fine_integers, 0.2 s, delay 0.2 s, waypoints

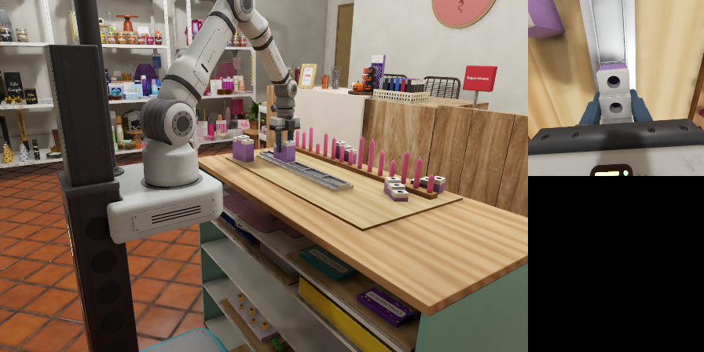R 567 167 73, 0 -1 -100, 100 -5 0, 40. Base. Camera -263 -933 409, 53 79 -31, 83 -56 1
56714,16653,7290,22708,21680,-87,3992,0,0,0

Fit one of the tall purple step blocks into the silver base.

56623,16729,6183,22708,21686,-110,2993,2,0,0
